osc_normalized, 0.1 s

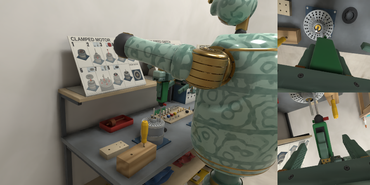R 361 -95 291, 12 93 -36, -99 13 0, 85. L 377 -24 273, -1 1 -100, -11 -99 -1, 42. Base. Camera -194 779 548, 65 -71 -27, -73 -68 5

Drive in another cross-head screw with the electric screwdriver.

[0.000, 0.000, 0.000, 0.000, 0.000, 0.000, -0.54, -0.002, 0.002, 0.028, 0.000, 0.000, 0.027, 0.42, 0.000, 0.000, 0.000]
